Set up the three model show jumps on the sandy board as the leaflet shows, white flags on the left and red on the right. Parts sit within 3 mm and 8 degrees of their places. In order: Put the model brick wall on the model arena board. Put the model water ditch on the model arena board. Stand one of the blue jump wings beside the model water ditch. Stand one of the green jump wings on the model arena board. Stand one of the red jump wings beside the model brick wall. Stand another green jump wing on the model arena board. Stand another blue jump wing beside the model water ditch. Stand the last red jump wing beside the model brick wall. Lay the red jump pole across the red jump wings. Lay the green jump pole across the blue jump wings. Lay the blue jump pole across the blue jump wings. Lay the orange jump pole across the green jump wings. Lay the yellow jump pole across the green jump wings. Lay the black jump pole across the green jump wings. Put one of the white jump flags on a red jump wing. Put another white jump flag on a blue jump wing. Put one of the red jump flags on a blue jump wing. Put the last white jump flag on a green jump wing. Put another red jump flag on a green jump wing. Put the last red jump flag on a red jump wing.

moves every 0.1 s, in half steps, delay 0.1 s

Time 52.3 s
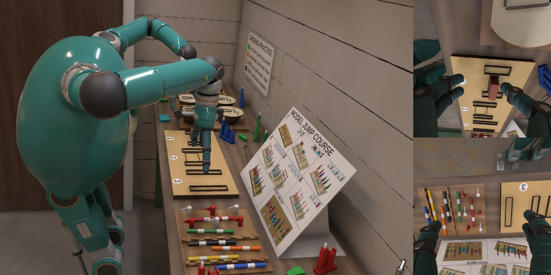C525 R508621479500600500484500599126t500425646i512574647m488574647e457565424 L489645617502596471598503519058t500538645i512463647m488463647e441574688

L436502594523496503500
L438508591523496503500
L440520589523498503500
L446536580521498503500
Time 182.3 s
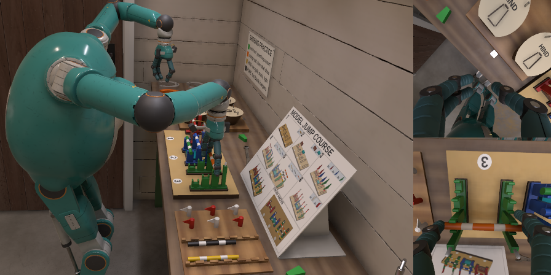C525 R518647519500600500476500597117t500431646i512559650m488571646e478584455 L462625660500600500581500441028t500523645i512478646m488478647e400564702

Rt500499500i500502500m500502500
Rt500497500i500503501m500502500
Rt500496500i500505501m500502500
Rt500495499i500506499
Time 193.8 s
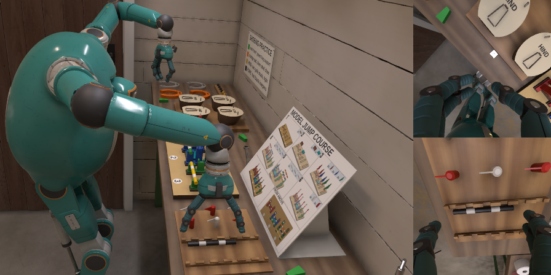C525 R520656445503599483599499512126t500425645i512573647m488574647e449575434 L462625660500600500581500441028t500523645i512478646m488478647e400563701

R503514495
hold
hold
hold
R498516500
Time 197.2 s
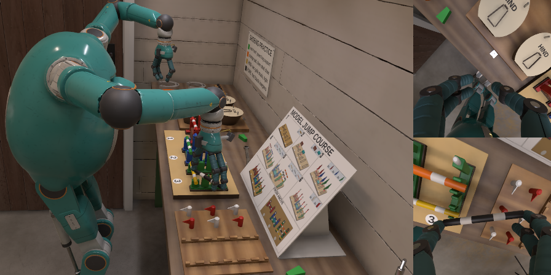C525 R513645495501600495550495413116t500431646i512570646m488557649e462578441 L462625660500600500581500441028t500523645i512478646m488478647e400563701

R487490597508556499500
R490492586506546499500
R491504566504534501500
R496516541502520502500
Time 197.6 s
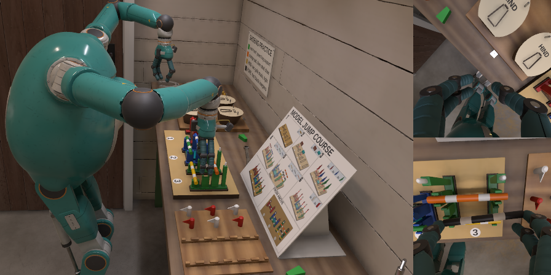C525 R510644515500600499514499401116t500431646i512570646m488557649e472581449 L462625660500600500581500441028t500523645i512478646m488478647e400563702

R497518519502508500500
R499510506
hold
hold
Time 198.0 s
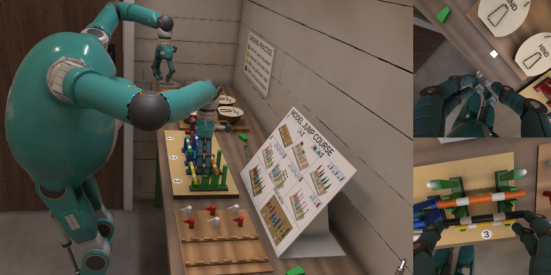C525 R510646519500600500508500400116t500431646i512570646m488557649e475583452 L462625660500600500581500441028t500523645i512478646m488478647e400564702

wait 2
R500502498504502499500
R502504498i500484503
R502508500
R500510500
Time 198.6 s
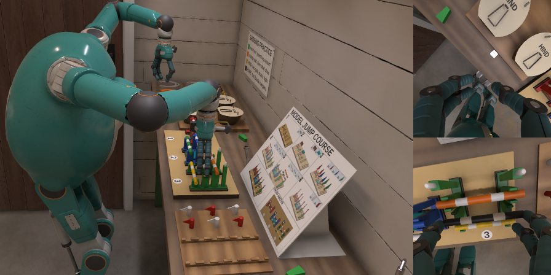C525 R510647518500600501507501400116t500431646i512570646m488557649e474583451 L462625660500600500581500441028t500523645i512478646m488478647e400564702

R498512500
R500512500
R500510500
R500510500
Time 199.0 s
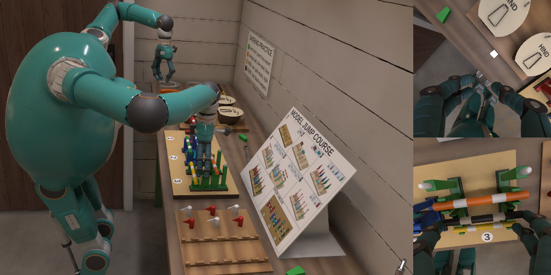C525 R510649518500600502507502400116t500430646i512570646m488557649e474584451 L462625660500600500581500441028t500523645i512478646m488478647e400564702

R500510500
R500508500
R500504500
hold
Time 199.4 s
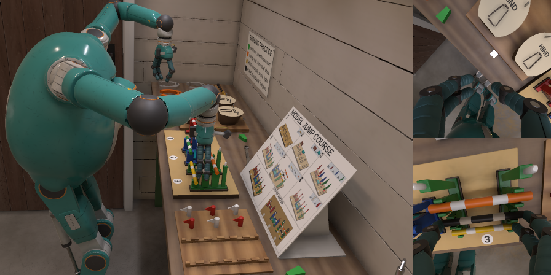C525 R510651518500600502507502400116t500430646i512570646m488557649e474585451 L462625660500600500581500441028t500523645i512478646m488478647e400563702

hold
Rt500507502i500489503
Rt500502501i500497501
Rt500499500i500501500m500501500
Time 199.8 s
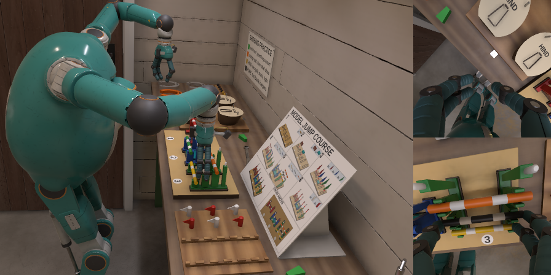C525 R510651518500600502507502400117t500430646i512570646m488557649e474585451 L462625660500600500581500441028t500523645i512478646m488478647e400564702

Rt500498500i500502500m500503500
Rt500497500i500503500m500504500
Rt500496500i500504500m500506500
Ri500503501m500511499
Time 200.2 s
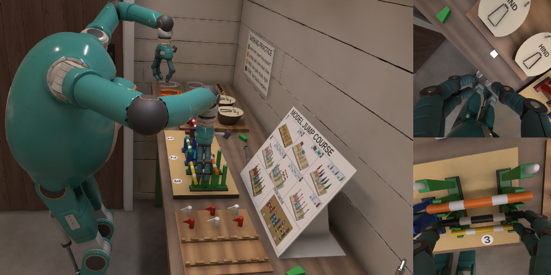C525 R510651518500600502507502400123t500427646i512573645m488560649e474585451 L462625660500600500581500441028t500523645i512478646m488478647e400564702

Rt500499500i500501501m500511499
Ri500499501m500509498
hold
Rm500503499
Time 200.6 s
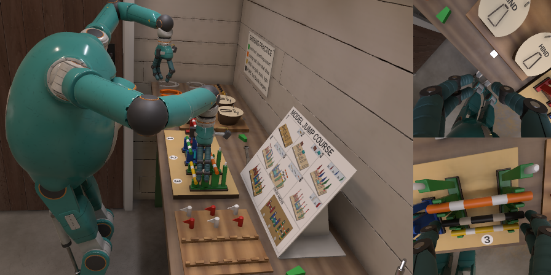C525 R510651518500600501507501400126t500425646i512575646m488572647e474585451 L462625660500600500581500441028t500523645i512478646m488478647e400564702

R500498500
R500490498
R500470498
R500456500
R500470500
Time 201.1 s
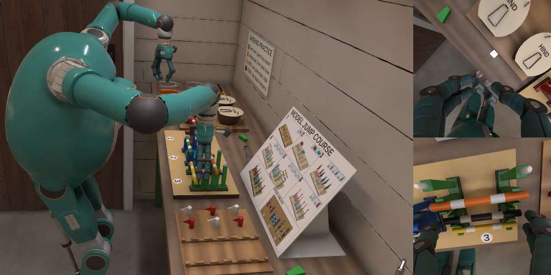C525 R510648518500600502507502400126t500425645i512575646m488574647e474584451 L462625660500600500581500441028t500523645i512478646m488478647e400564702

R500490500500500502500
hold
hold
R499496494500498500500t500505500i500494501m500495500
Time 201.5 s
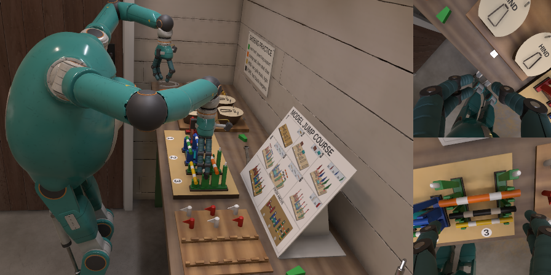C525 R510644518500600502507502400126t500425645i512575646m488574647e474582451 L462625660500600500581500441028t500523645i512478646m488478647e400564702

R498492486500496500500t500512500i500487501m500488500
R496494474500494500500t500512500i500488500
R495498466500490500500t500510499i500490499m500490499
R492502459500486500500t500507499i500490499m500489499
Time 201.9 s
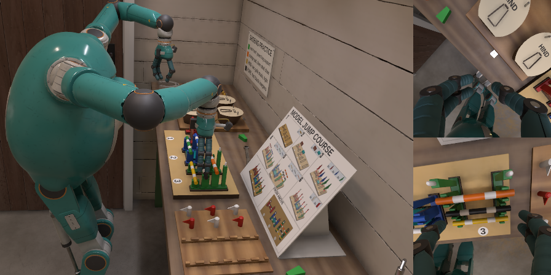C525 R509643515500600502510502400112t500435646i512564647m488564647e472581449 L462625660500600500581500441028t500523645i512478646m488478647e400563702

R491508453498484500500t500506500i500489500m500489500
R491510449498482498500t500505500i500488500m500488500
R490512445500478500500t500506500i500487500m500487500
R492512445500476500500t500507500i500488500m500488500
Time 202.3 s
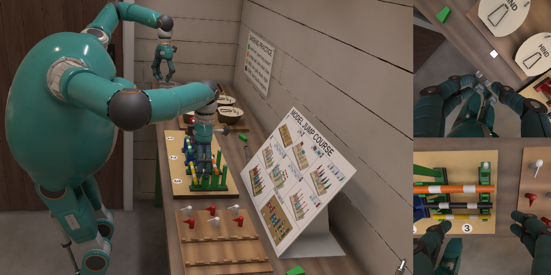C525 R508645505500600501521501402092t500442645i512552647m488552647e465579443 L462625660500600500581500441028t500523645i512478646m488478647e400564702

R493514447500476500500t500508500i500488500m500488500
R491514447498476500500t500509500i500488500m500488500
R491514447498478500500t500509500i500488500m500488500
R491516449500480500500t500509500i500488500m500488500
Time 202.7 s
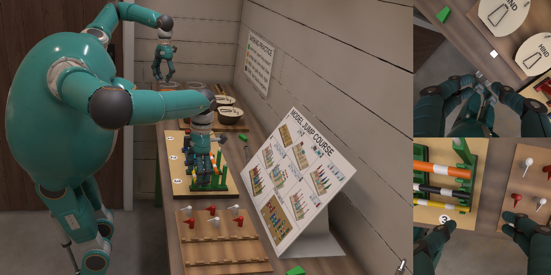C525 R506648493500600501539501408070t500451645i512538647m488538647e456577438 L462625660500600500581500441028t500523645i512478646m488478647e400563702

R491516451500482500500t500509500i500488500m500488500
R494514458498484500500t500512500i500494500m500494500
R495514464498488500500t500512500i500495500m500495500
R496514470500490500500t500512500i500496500m500496500
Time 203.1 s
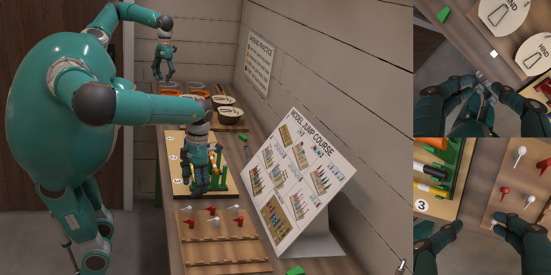C525 R504651482500600500552500414045t500462646i512525647m488525647e449574435 L462625660500600500581500441028t500523645i512478646m488478647e400563702

R497512476500492498500t500512500m500497500
R496512484t500503499i500496499m500496499
R497512492500498500500t500502500i500499500m500499500
Rt500502500i500498500m500498500
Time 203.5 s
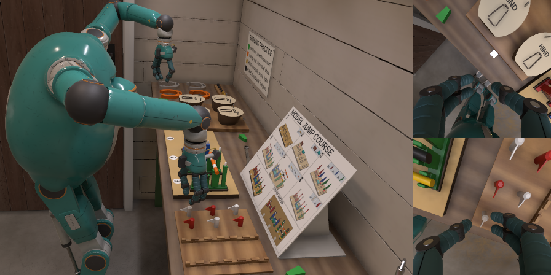C525 R503654477500600500557500417029t500475645i512521646m488521646e446573433 L462625660500600500581500441028t500523645i512478646m488478647e400563702

Rt500507498i500496499m500496499
R500500500t500501500i500499500m500499500
Rt500501500i500502500m500501500
R500504498t500499501i500503501m500503501
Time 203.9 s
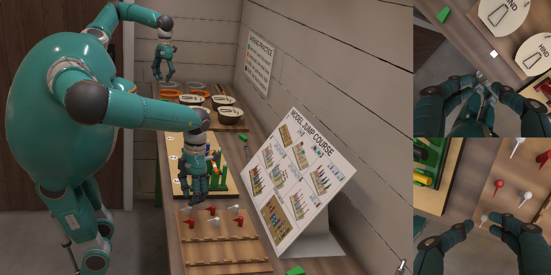C525 R503655477500600500557500418022t500479644i512518646m488518646e446573433 L462625660500600500581500441028t500523645i512478646m488478647e400564702

R497520496
R497536496500498500500
R498538498
R500530498
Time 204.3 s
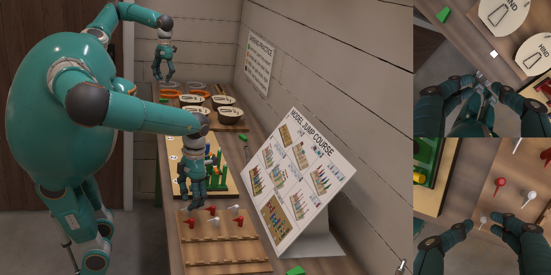C525 R503659476500600500557500418026t500478645i512521647m488521647e447575433 L462625660500600500581500441028t500523645i512478646m488478647e400564702

R500518500
hold
hold
hold
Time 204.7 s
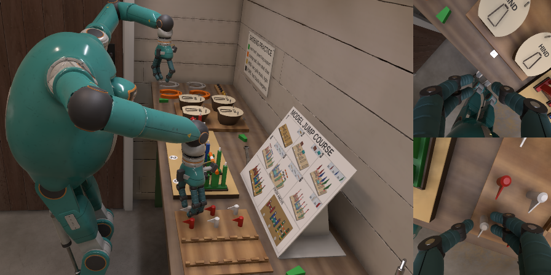C525 R503663476500600500558500418026t500478645i512521647m488521647e448577433 L462625660500600500581500441028t500523645i512478646m488478647e400564702

Rt500504500i500495500m500495500
hold
Rt500504500i500494500m500495500
Rt500504500i500494500m500494500
Rt500504500i500494500m500495500
Rt500504500i500494500m500494500
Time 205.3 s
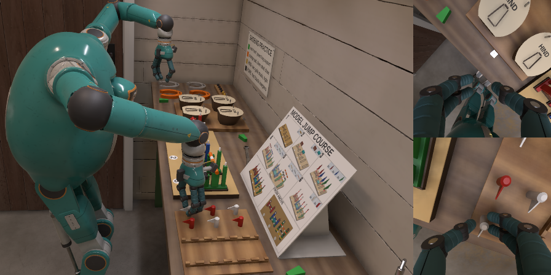C525 R503663476500600500558500418016t500482645i512515647m488516647e448577433 L462625660500600500581500441028t500523645i512478646m488478647e400564702

Rt500504501i500494500m500494500
Rt500504501i500494500m500494500
Rt500505500i500494500m500494500
Rt500503499i500498499m500498499
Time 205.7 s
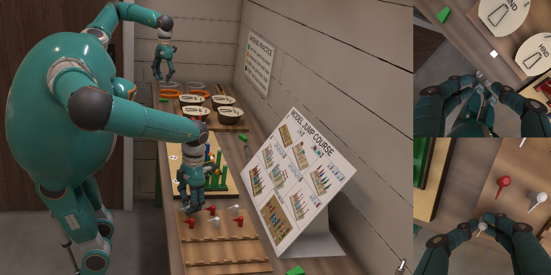C525 R503663476500600500558500418006t500486646i512509647m488510647e448577433 L462625660500600500581500441028t500523645i512478646m488478647e400563702

Rt500506496i500496497m500496497
Rt500509495i500494496m500493496
R499488504500498500500
R497466510500494500500i500494497
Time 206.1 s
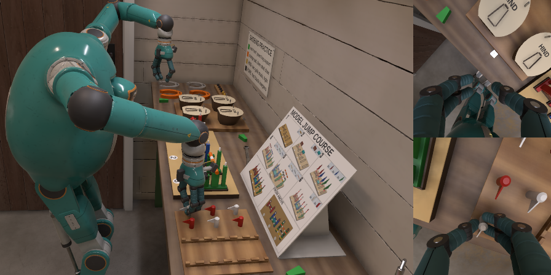C525 R503663476500600500558500418003t500488645i512508646m488509647e448577433 L462625660500600500581500441028t500523645i512478646m488478647e400564702

R493454535500482500500t500507497i500494498
R486458573500464502500m500492497e524498511
R481466597500450502500e545506522
R480472606500442500500
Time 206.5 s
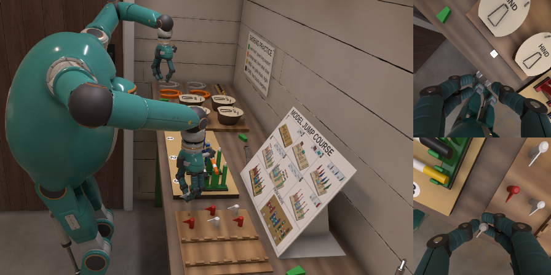C525 R501655484500600500569500428002t500489645i512507646m488509647e449575434 L462625660500600500581500441028t500523645i512478646m488478647e400563701

R480478606500436500500
R484478603500432500500
R488478601500430502500
R492480600502430502500
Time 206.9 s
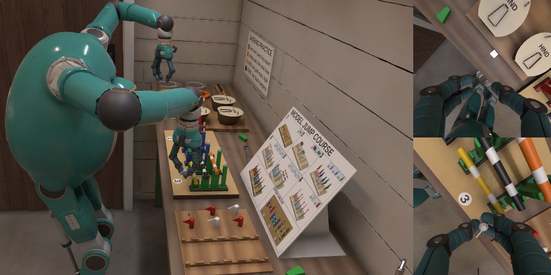C525 R497649507500600499595499468002t500489645i512507646m488509647e463579442 L462625660500600500581500441028t500523645i512478646m488478647e400563702

R496480600502428502500
R497480597500426500500
R499480597500426500500
R501480597502426500500e558504585
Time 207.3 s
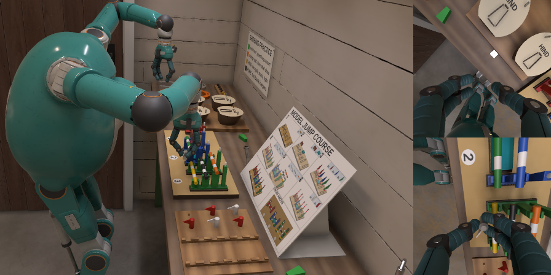C525 R495645529500600500597500523002t500489645i512507646m488509647e478584456 L462625660500600500581500441028t500523645i512478646m488478647e400563702

R503482596502426500500e551498588
R505482596502424500500
R509480596502424500500
R511482595500424500500
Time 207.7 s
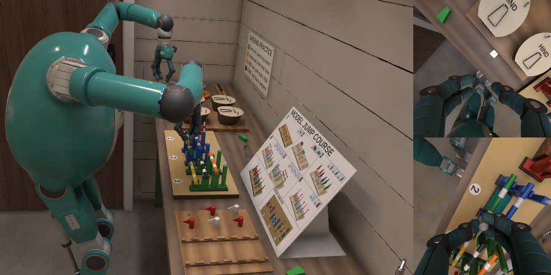C525 R496640551500600500569500572002t500489645i512507646m488509647e490585476 L462625660500600500581500441028t500523645i512478646m488478647e400563701

R511480597500426500500
R514480599502428498500
R518480600502428498500
R522480598500430500500
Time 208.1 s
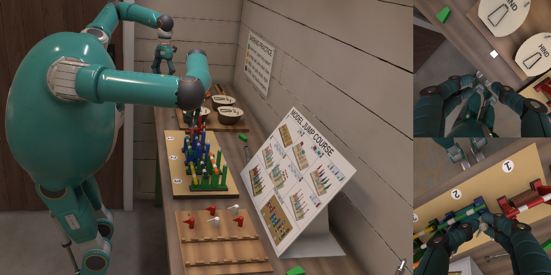C525 R498636572500600500519500598002t500489645i512507646m488509647e496584497 L462625660500600500581500441028t500523645i512478646m488478647e400563702

R524480602500432500500
R526482603502436498500
R528484599502442498500
R527490591502452498500
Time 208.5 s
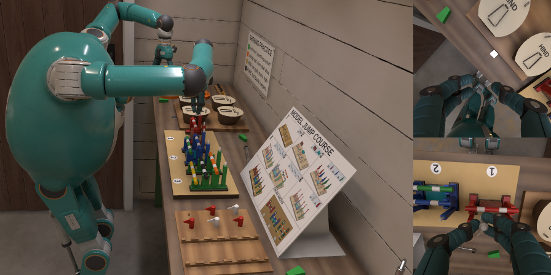C525 R503631595499600500468500595002t500489645i512507646m488508647e495582521 L462625660500600500581500441028t500523645i512478646m488478647e400563701

R520502572502464498500
R514520541502480498500
R508524515
hold
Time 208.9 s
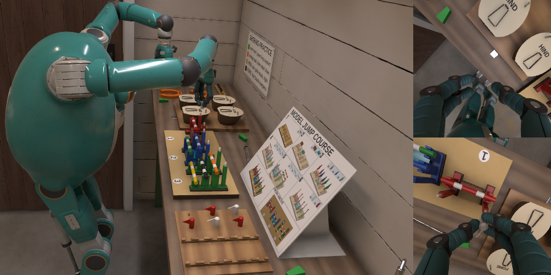C525 R508632610500600500444500583002t500489645i512507646m488508647e491582537 L462625660500600500581500441028t500523645i512478646m488478647e400563702

hold
R500500500500500500500
R500500500
hold
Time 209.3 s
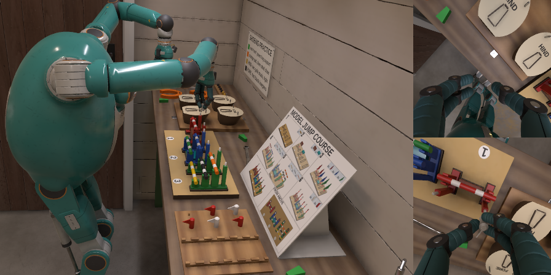C525 R508634611500600500443500582002t500489645i512507646m488508647e491583538 L462625660500600500581500441028t500523645i512478646m488478647e400563701

R498500498500498500500t500506498i500496498m500493497
R492500499502492502500t500505498m500494497
R490500499502490502500i500497499m500494498e503496492
R492502499502492502500t500504498m500495498
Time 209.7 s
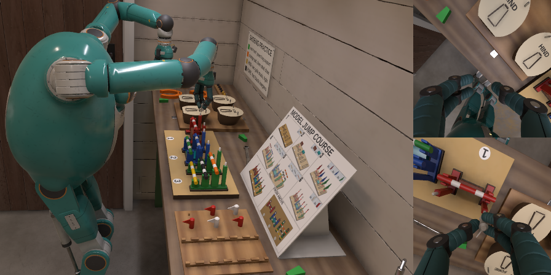C525 R507634611499600501441499581002t500488645i512507646m488508646e491583537 L462625660500600500581500441028t500523645i512478646m488478647e400563702

R494502499i500498499
R498504500500498502500t500504499
R500506500
R500510500
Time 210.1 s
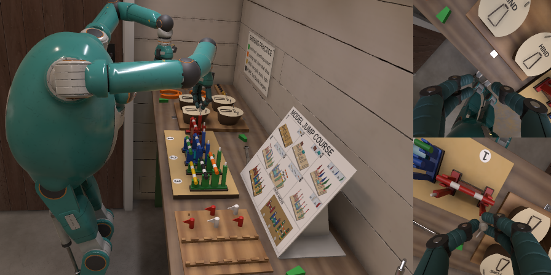C525 R506634610498600502438497578003t500488645i512507646m488509647e491583536 L462625660500600500581500441028t500523645i512478646m488478647e400563702

R500510500
R500510500
R500512500
R500512500
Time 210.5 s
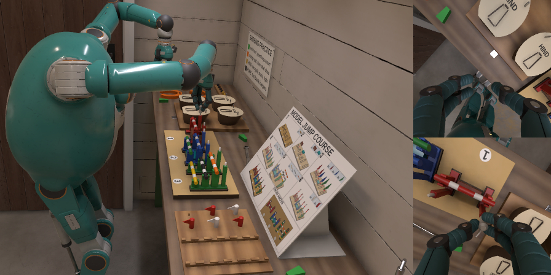C525 R506636610498600502438497578003t500488645i512507646m488509647e491584536 L462625660500600500581500441028t500523645i512478646m488478647e400563702

R498510500
R498510500
R500510500
R500510500
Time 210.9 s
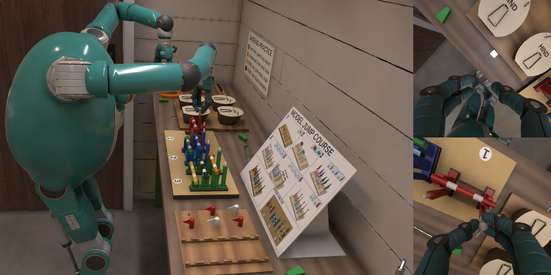C525 R506639610498600502438497578003t500488645i512507646m488509647e491585536 L462625660500600500581500441028t500523645i512478646m488478647e400563701

hold
R500500500
hold
hold
hold
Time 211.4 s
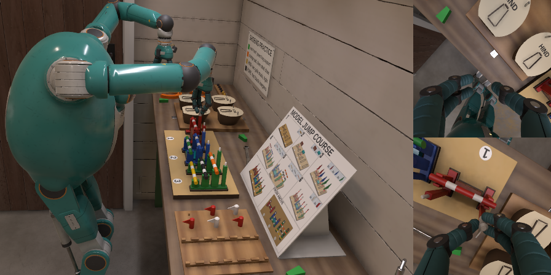C525 R506639610498600502438497578003t500488645i512507646m488508646e491586536 L462625660500600500581500441028t500523645i512478646m488478647e400563702

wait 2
R500504500i500499500m500496499
R500508500t500502499m500498499
R500510500t500499500i500501500m500501500
R500512500t500498500i500502500m500502500
Rt500497500i500504500m500504500
R502498500t500496500i500505500m500504500
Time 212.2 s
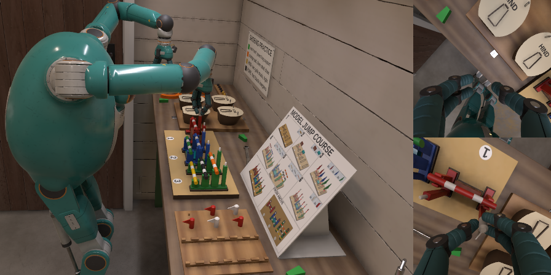C525 R506641610498600502438497578005t500486646i512508646m488509646e491587536 L462625660500600500581500441028t500523645i512478646m488478647e400563702

R500474500t500491500i500512500m500511500
R503452495500502500500t500493500
R526452470500516500500
R551466443500534500500
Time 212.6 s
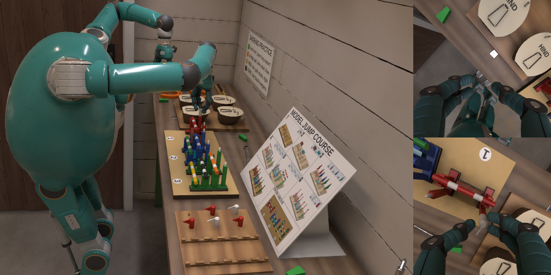C525 R506636610498600502438497579021t500479646i512517646m488518646e492584536 L462625660500600500581500441028t500523645i512478646m488478647e400563701

R564484424498546500500
R569500418498554500500
R567510416498560502500e514502438
R563510417498562500500e510500438
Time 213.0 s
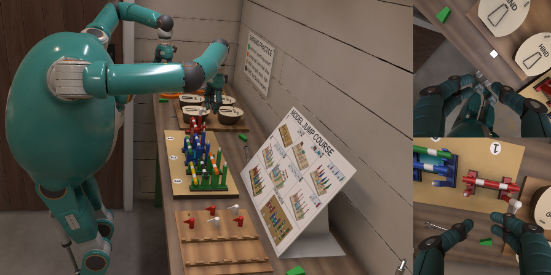C525 R519631595499600502467498594026t500478646i512521646m488521646e495583524 L462625660500600500581500441028t500523645i512478646m488478647e400563701

R559510417498564500500e506504441
R553510414500568500500e504504439
R546512413500570500500
R542512411498570500500
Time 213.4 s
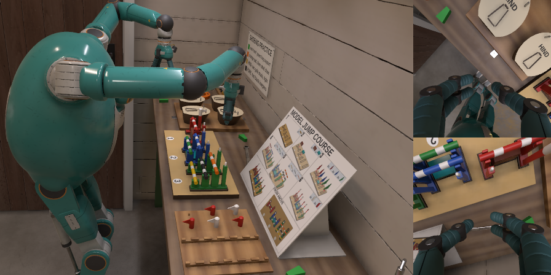C525 R532634577499600502516498599026t500478646i512521646m488521646e497583510 L462625660500600500581500441028t500523645i512478646m488478647e400563702

R536512410498570500500
R532510409498572500500
R528510407498572500500
R523510406498572500500
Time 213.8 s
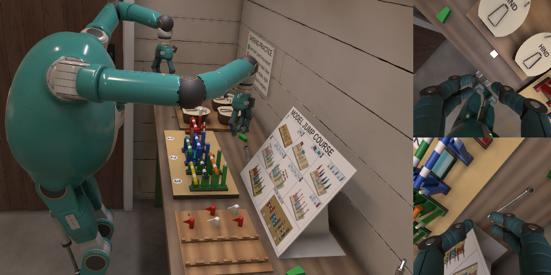C525 R541636557499600501565500576026t500478646i512521646m488521646e496585496 L462625660500600500581500441028t500523645i512478646m488478647e400563701

R519510404500574500500e485498433
R513510405500572500500e483496434
R509510406498570500500e479500436
R505512404498572500500e475502437
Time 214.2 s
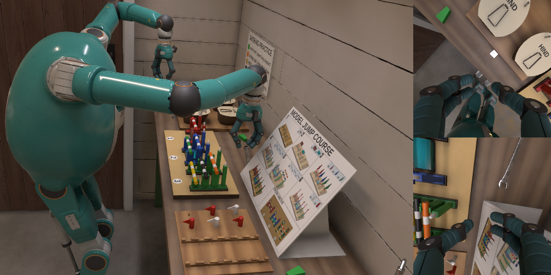C525 R545638536500600501595500530026t500478645i512521646m488521646e492585482 L462625660500600500581500441028t500523645i512478646m488478647e400563701

R501510403500570500500e471500435
R494510400500568500500e467498434
R486512399500568500500
R478512400500566500500
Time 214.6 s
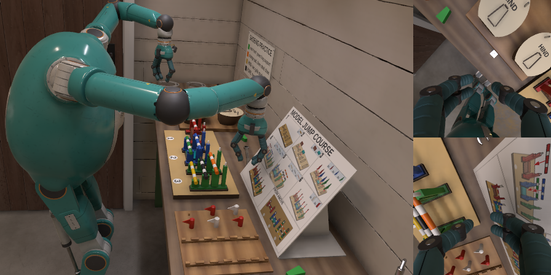C525 R545641514500600501597500477026t500478646i512521646m488521646e486585467 L462625660500600500581500441028t500523645i512478646m488478647e400563702

R474516401498562500500
R474524403498558500500
R476536414500552500500
R481544434500542500500
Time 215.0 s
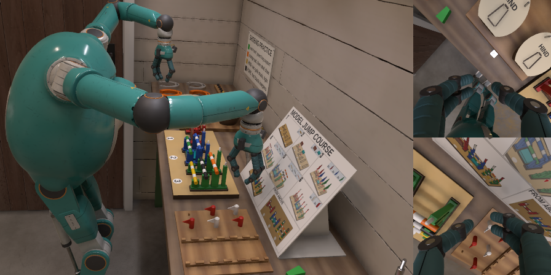C525 R540645492500600500575500434026t500478646i512521646m488521646e476585453 L462625660500600500581500441028t500523645i512478646m488478647e400563702

R488544459500528500500
R495538480500516500500
R499522494
R500508500500502500500
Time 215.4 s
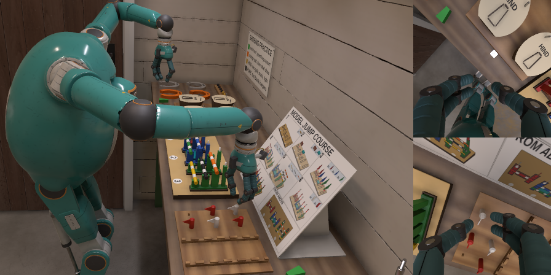C525 R538654482500600501558500418026t500478646i512521646m488521646e471587448 L462625660500600500581500441028t500523645i512478646m488478647e400563702

R500500502
hold
hold
R500500500
R500510500
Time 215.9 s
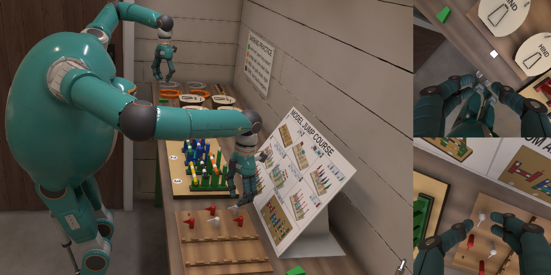C525 R538655482500600501557500418026t500478645i512521646m488521646e471588448 L462625660500600500581500441028t500523645i512478646m488478647e400563701

R498530502
R497540505e503510504
R498536502
R500522500
